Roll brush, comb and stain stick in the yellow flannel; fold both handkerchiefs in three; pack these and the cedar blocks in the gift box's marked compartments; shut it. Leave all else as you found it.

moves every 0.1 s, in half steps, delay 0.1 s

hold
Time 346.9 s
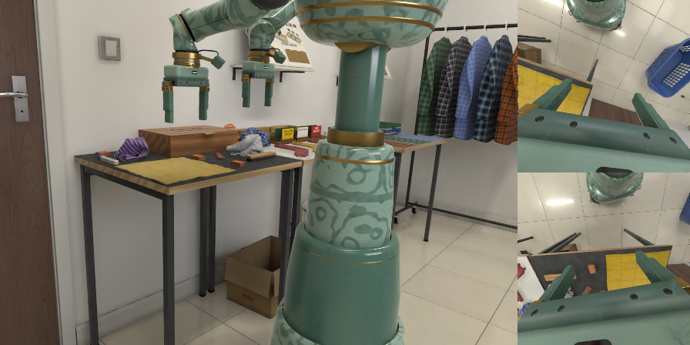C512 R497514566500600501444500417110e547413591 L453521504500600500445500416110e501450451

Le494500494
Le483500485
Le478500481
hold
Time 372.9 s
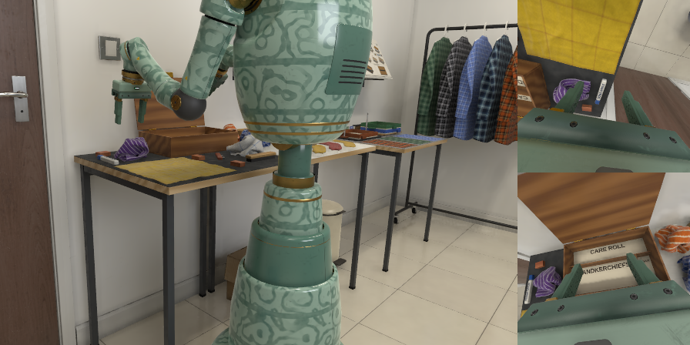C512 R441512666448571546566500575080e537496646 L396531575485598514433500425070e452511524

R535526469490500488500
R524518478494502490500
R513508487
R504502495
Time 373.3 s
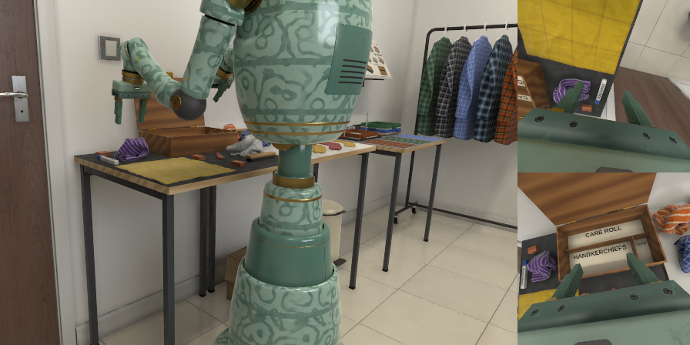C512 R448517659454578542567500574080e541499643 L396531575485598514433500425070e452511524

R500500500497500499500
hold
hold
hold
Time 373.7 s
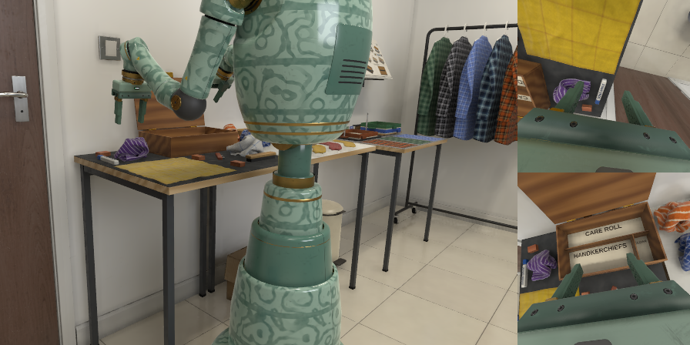C512 R448517659454579541567500574080e541499643 L396531575485598514433500425070e452511524

Re505486518
R502500499e508466542
Re507456552
R502500499e506452551
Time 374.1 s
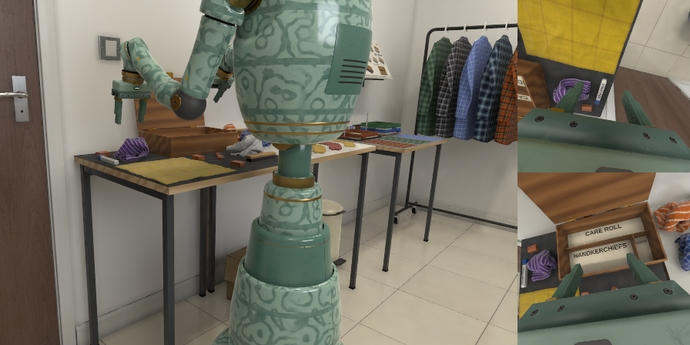C512 R448517659454579541567500574080e541496647 L396531575485598514433500425070e452511524

R501500497500498500472e503450546 L500498500500500500470
R508502497497502499500e502466529 L498502501
R516506495493510500500e505490508 L495506503
R525508491490518499500e507506496 L492510505501500502500
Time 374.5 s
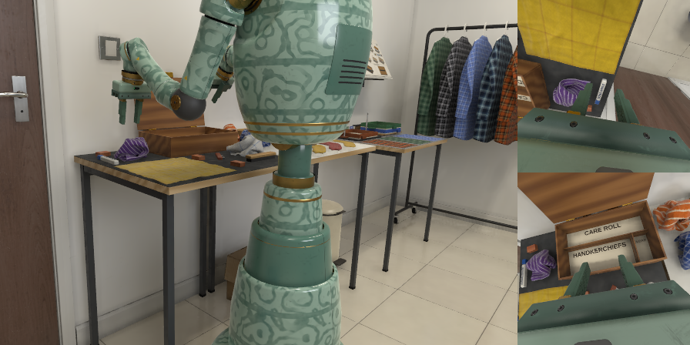C512 R449517659455579541568501573052e542487656 L396531575485598514433500425040e452511524

R535510488485524498500 L489512509
R540514484483526499500 L488516510502502503500
R541514486485528498500 L486516511
R541514486485528498500 L486516511
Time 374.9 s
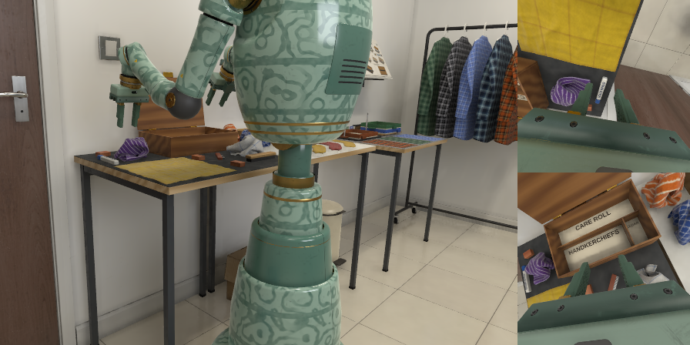C512 R457520656463584540580508559052e545489655 L393535577483597515433500426040e449510522

R540514484483528499500 L486514511504500502500
R540514484484528501500 L486514511
R540514484486528500500 L486516511502500503500
R539514487485528498500 L486516511
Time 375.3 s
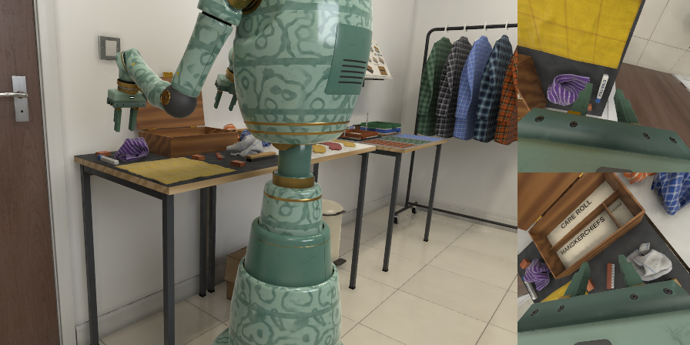C512 R465523653471589536591514539052e549492653 L389538580482597516433500426040e446509521

R538514485483528499500 L486516511501502502500
R540514484483528499500 L485514510502502503500
R540514484485528498500e521512492 L485514510
R539514483485526498500e521512492 L488514510504500502500
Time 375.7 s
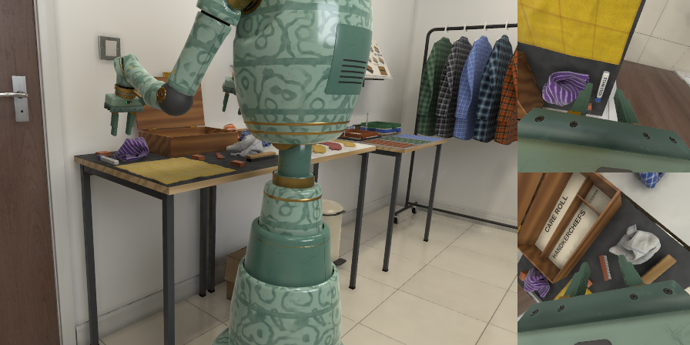C512 R474526650479593530597517516052e553494652 L386542582480596517432499426040e444508520

R539514483483526499500e523506495 L489514512
R540512484483528499500e525502498 L486516511502500503500
R540512484483528499500e527502497 L485516510
R534512483483528499500 L486514511502502503500
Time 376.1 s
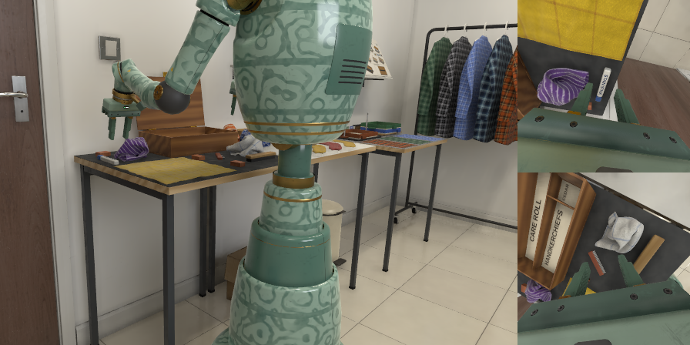C512 R483529646485596522598517493052e559496651 L383546585479596519432499426040e442507521

R533514484485528498500 L486514511
R529514486485526498500 L488516510
R525512487483526499500 L488516510502500503500
R532520483485528498500 L486514511
